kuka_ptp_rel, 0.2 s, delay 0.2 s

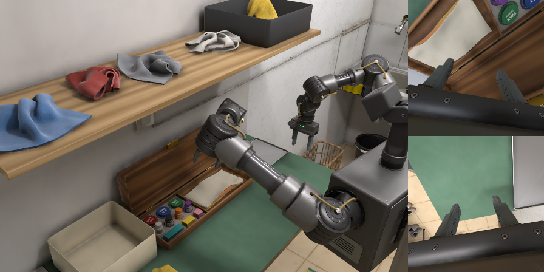R joints 122 26 -119 105 -69 24 65, 519 -217 162, 0 0 -100, 98 19 1, 60. L joints 117 22 -115 90 -70 3 -62, 650 211 183, 38 7 -92, 58 76 30, 80. Torso joints 665. Base. Camera -331 991 1060, 67 -53 -52, -62 -79 0

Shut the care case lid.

R: PTP_REL {A1 -0.01, A2 -0.06, A3 0.01, A4 -0.05, A5 -0.01, A6 0.02, A7 0.01}
L: PTP_REL {A1 0.47, A2 0.92, A3 0.92, A4 -1.39, A5 -0.42, A6 -0.92, A7 4.56}
